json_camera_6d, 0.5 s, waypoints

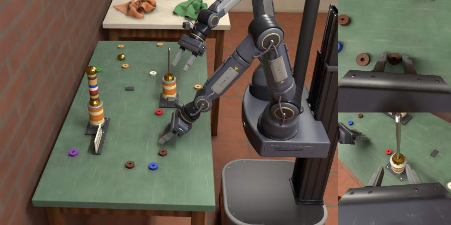R 45 -193 1797, -51 86 2, -67 -42 62, 55. L -24 92 1627, -65 60 46, 7 -55 83, 38. Base. Camera 1760, 0 -83 -56
{"right": {"position": [0.045, -0.193, 1.797], "rotation": [-0.537, -0.301, -0.788, -0.669, -0.417, 0.615], "gripper": 0.055}, "left": {"position": [-0.024, 0.092, 1.627], "rotation": [-0.754, -0.573, -0.321, 0.068, -0.554, 0.829], "gripper": 0.038}, "base": [0.000, 0.000, 0.000]}

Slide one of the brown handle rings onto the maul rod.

{"right": {"position": [0.046, -0.192, 1.797], "rotation": [-0.545, -0.291, -0.786, -0.670, -0.414, 0.617], "gripper": 0.055}, "left": {"position": [-0.024, 0.092, 1.628], "rotation": [-0.755, -0.572, -0.321, 0.068, -0.555, 0.829], "gripper": 0.000}, "base": [0.000, 0.000, 0.000]}
